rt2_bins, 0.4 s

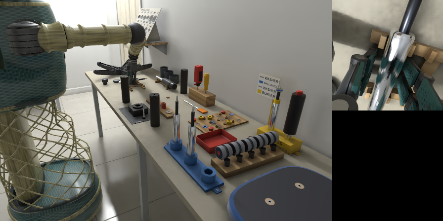R 639 336 23, -17 -2 -99, 11 -99 1, 46. Base. Camera 225 -1370 561, 35 84 -42, 92 -39 0

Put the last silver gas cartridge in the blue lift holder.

0 128 128 128 129 130 128 240 128 128 128
